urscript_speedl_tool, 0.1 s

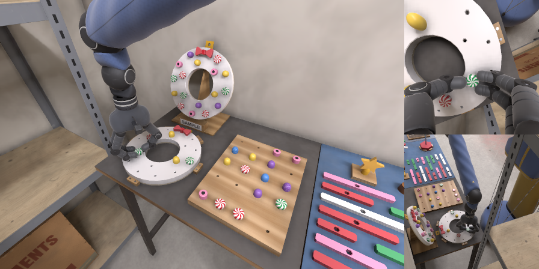R -211 438 457, -2 100 0, -87 -2 -49, 16, tips 0 -21 157, 15 18 159, -15 17 159. Base. Camera 1263, 0 62 78, 100 1 0

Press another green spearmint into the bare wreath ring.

speedl(in_tool([-0.003, -0.001, -0.023, 0.00, 0.00, 0.00]), a=5)
rq_move(225)
set_thumb([0.000, -0.030, 0.006])
set_index([0.000, 0.029, 0.006])
set_middle([0.000, 0.030, 0.006])
set_base([0.000, 0.000, 0.00])
